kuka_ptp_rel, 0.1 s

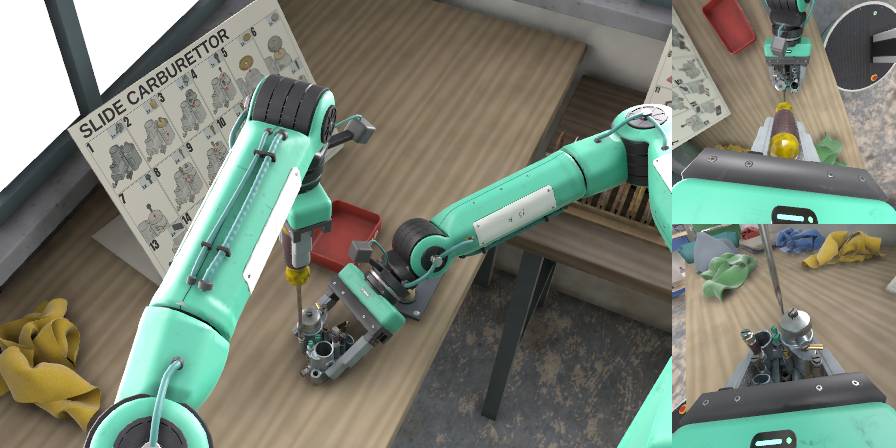R joints 73 52 -91 113 -80 21 -28, 561 -59 20, 26 85 -46, 96 -29 -1, 75. L joints 111 9 -87 80 107 -101 -45, 576 -42 263, 2 3 -100, -88 47 0, 31. Torso joints 503. Base. Camera 139 433 1053, 40 -51 -76, -79 -61 -1

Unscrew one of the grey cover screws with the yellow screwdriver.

R: GRIP(65.4)
L: PTP_REL {A1 -0.67, A2 0.17, A3 0.85, A4 0.39, A5 -0.86, A6 -0.19, A7 -11.17}
L: GRIP(0.0)
